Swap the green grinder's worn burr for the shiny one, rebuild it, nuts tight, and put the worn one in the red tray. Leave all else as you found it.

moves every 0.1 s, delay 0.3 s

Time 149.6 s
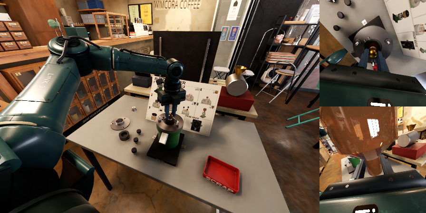C535 R627566310439500579579500561042e632546199 L512585353501600499586500551024e442517331 E529535

L499501501501469500500
L499501501501489500500
hold
hold
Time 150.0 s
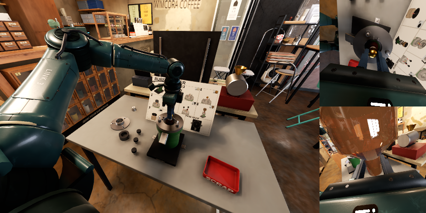C535 R627566310439500579579500561042e631546199 L512585353500600499525500597024e443514330 E529535

L499501501500523501510
L499501501500547501500e498506502
L500500500500555500500
L500499500500555499500
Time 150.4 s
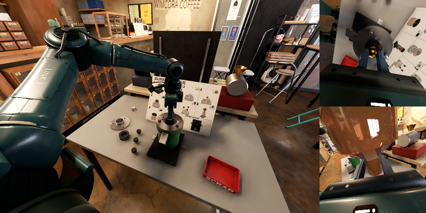C535 R627566310439500579579500561042e631546199 L512585353501600500515500599024e443513329 E529535

L500500500500554499500e497506502
L500500500500554500500
L500499500500555500500
L500500500500555500500e498507502
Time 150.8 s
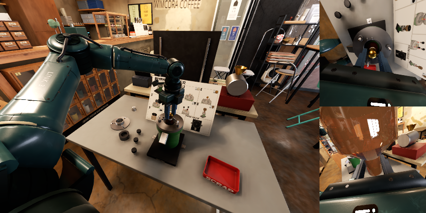C535 R627566310439500579579500561042e631546199 L512585353500600500579500561034e442517331 E529535

L500501500500554500500
L500500500500554500500
L500500500500554500500e500506502
L500500500500555500500
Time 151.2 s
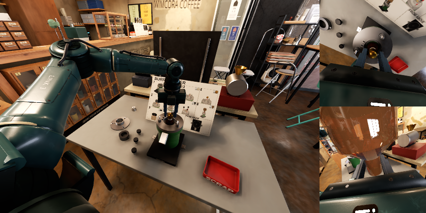C535 R627566310439500579579500561042e632546199 L512585353500600500598500482034e441520331 E529535

L500500500500555500500e500503501
L500500500500554500500
L500499500500554500500
L500500500500555500500
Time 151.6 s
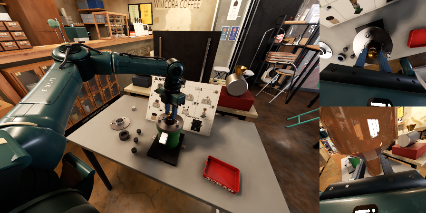C535 R627566310439500579579500561042e632546199 L512585353500600500553500415034e441523332 E529535

L500500500500555500500e500503501
L500500500500554500500
L500500500500554500500
L499501500500555500500e500505501
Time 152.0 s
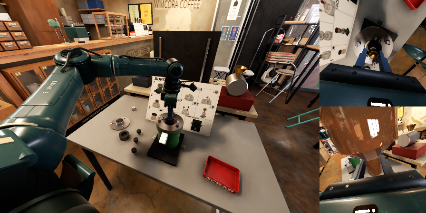C535 R627566310439500579579500561042e632546199 L512585353500600500473500404034e440526333 E529535

L499500500500555500500
L500499500500554500500
L500500500500554500500e499501500
L500500500500555500500
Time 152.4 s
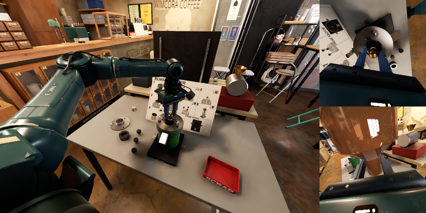C535 R627566310439500579579500561042e632546199 L512586353500600500411500455034e440527333 E529535

L500500500500555500500
L500500500500550500481
hold
L500500500500497500500e499496499
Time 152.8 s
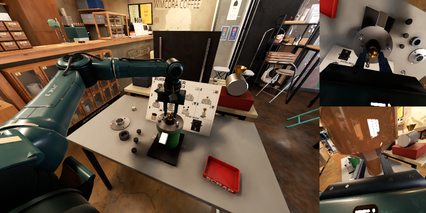C535 R627566310439500579579500561042e632546199 L512585353500600500407500536034e440529334 E529535

L500500500500471500500e500495499
L500500500500454500500
L500500500500448500500e500496499
L500500500500447500500
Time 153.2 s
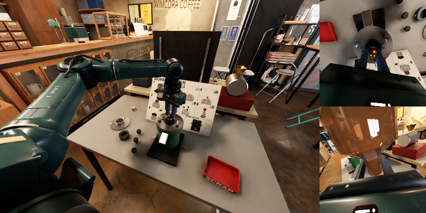C535 R627566310439500579579500561042e631546199 L512585353500600500427500569024e440530334 E529535

L500500500500446500500
L501500500500446500500e501494499
L501500500500447500500
L501500500501447500500
